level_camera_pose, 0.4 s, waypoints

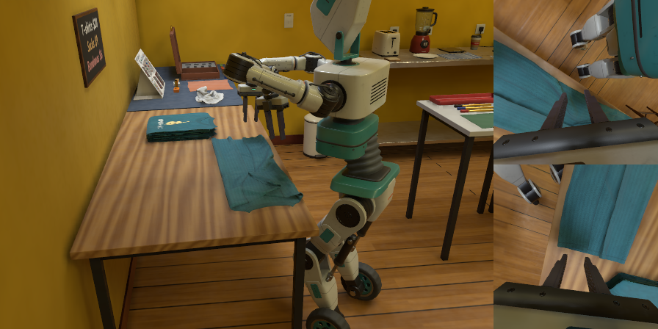R 7 629 1925, -7 100 -1, -96 -6 -27, 42. L 116 609 1629, 15 98 -9, 77 -17 -62, 43. Base. Camera 734, -1 41 91, 100 2 0
R502657731493600499404494473042 L529652657515598491577483438043 B500500500

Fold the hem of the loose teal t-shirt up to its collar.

R497657725493600499406493468042 L529652657515598491577483439043 B500500473
